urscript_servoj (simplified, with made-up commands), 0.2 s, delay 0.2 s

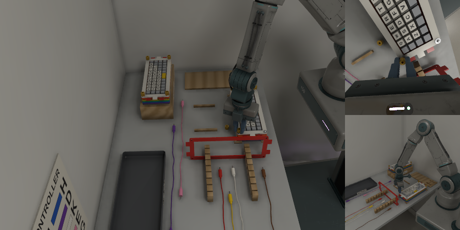R joints 15 36 27 127 -39 26 -12, 450 57 61, 0 -1 -100, -83 56 0, 14. Torso joints 553. Base. Camera 739 930 980, -4 -73 -68, -99 12 -7
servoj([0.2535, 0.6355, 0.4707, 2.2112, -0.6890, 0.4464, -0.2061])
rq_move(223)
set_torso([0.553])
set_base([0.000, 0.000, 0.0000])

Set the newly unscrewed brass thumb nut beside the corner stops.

servoj([0.4092, 0.6999, 0.6644, 2.2082, -0.9013, 0.5390, -0.8806])
rq_move(255)
set_base([0.000, 0.000, 0.0006])
